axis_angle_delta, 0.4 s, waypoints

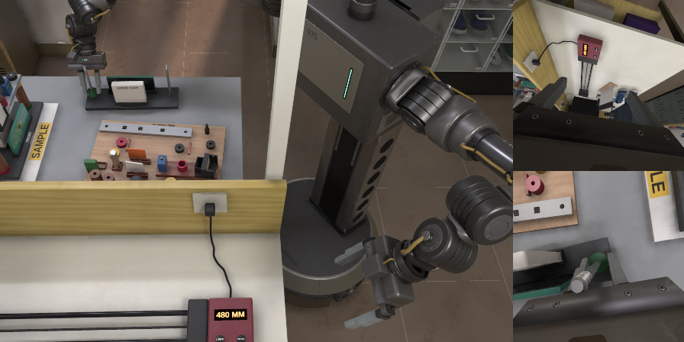R 545 -614 55, 24 35 -90, 83 -56 0, 33. L 498 454 384, 47 -33 -82, 57 82 0, 110. Base. Camera 867 605 1226, -38 -44 -81, -79 61 4

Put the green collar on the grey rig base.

right position: 0.0 0.0 -2.0; rotation: -0.57 -0.71 -0.41 0.1; gripper: 2.1
left position: 0.0 0.0 0.0
base: 0.0 0.0 0.0
